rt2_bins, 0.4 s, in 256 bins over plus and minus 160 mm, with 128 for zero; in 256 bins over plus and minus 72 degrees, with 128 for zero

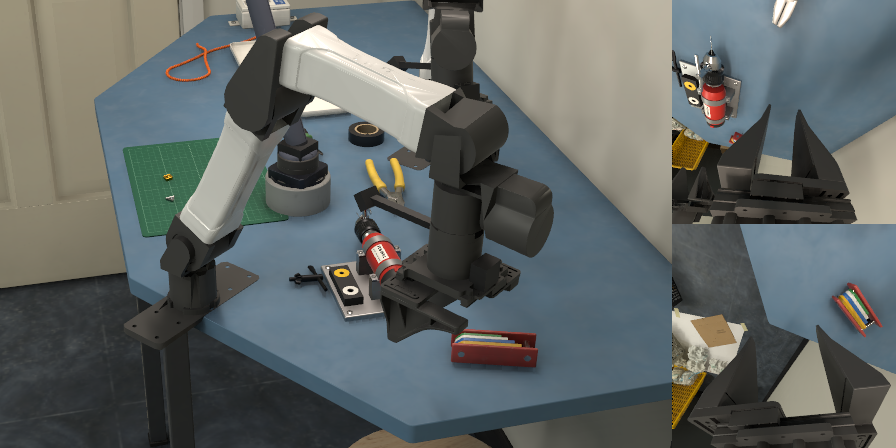R 400 -294 117, -3 1 -100, 3 100 1, 75. L 212 56 129, 18 -12 -98, 48 88 -2, 32. Camera 943 -1187 846, -51 70 -50, 80 60 1

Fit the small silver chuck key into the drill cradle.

0 128 128 128 128 128 128 0 105 78 117 135 129 111 147
